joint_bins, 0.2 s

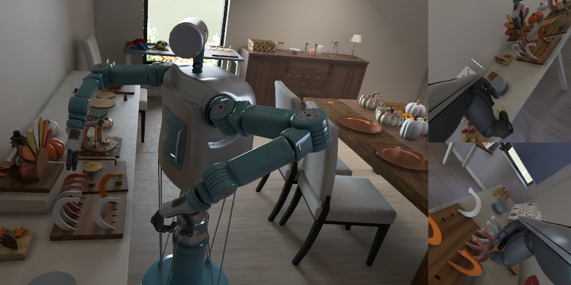R joints 84 44 -94 107 73 -44 -6, 478 -100 218, 16 -6 -99, 34 94 0, 13, tips 15 33 124, 23 61 125, 6 61 125. L joints 53 114 -68 118 124 -38 -46, 319 454 281, 0 0 -100, -82 57 0, 20, tips 17 -22 106, 17 -71 108, 6 -44 74. Torso joints 385. Base. Camera 633 1093 907, -49 -76 -43, -86 49 11

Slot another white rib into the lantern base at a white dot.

128 128 128 128 128 128 128 34 128 128 128 128 128 128 128 128 128 128 128 128 128 128 128 128 53 128 128 128 128 128 128 128 128 128 128 140 162 128
